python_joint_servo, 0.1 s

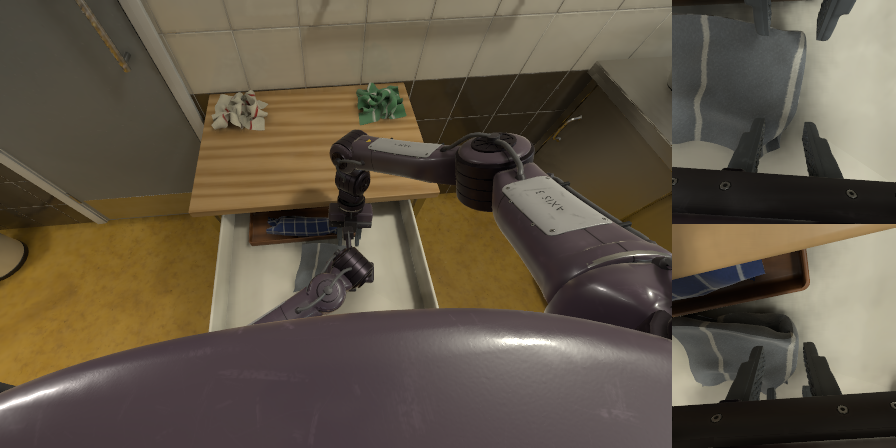R joints 67 10 -104 52 -74 8 141, 445 -79 68, -33 5 -94, -14 -99 -1, 36. L joints 7 8 -63 90 11 -78 44, 351 -65 55, 24 -3 -97, -14 -99 -1, 36. Torso joints 770. Base. Camera 120 -7 787, 47 -5 -88, -11 -99 0
right.servo_j([1.170, 0.168, -1.818, 0.903, -1.292, 0.148, 2.458])
right.gripper.move(0.036)
left.servo_j([0.119, 0.134, -1.096, 1.570, 0.199, -1.361, 0.763])
left.gripper.move(0.036)
torso.move(0.770)
base.move(0.000, 0.000, 0.000)

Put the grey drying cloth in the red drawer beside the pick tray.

right.servo_j([1.157, 0.173, -1.816, 0.896, -1.276, 0.148, 2.454])
left.servo_j([0.126, 0.128, -1.104, 1.548, 0.202, -1.356, 0.766])
